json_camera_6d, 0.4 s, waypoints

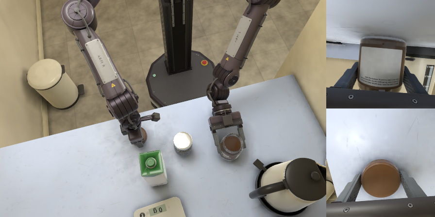R -98 105 1043, 8 41 91, 26 87 -42, 74. L 243 139 954, 20 96 -17, 98 -20 1, 77. Camera 1001, -7 -41 -91
{"right": {"position": [-0.098, 0.105, 1.043], "rotation": [0.962, -0.271, 0.040, 0.263, 0.870, -0.417], "gripper": 0.074}, "left": {"position": [0.243, 0.139, 0.954], "rotation": [0.021, 0.169, 0.985, 0.979, -0.201, 0.014], "gripper": 0.077}}

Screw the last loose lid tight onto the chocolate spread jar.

{"right": {"position": [-0.099, 0.100, 1.029], "rotation": [0.962, -0.270, 0.042, 0.263, 0.872, -0.412], "gripper": 0.062}, "left": {"position": [0.243, 0.138, 0.949], "rotation": [0.021, 0.168, 0.986, 0.979, -0.202, 0.013], "gripper": 0.067}}
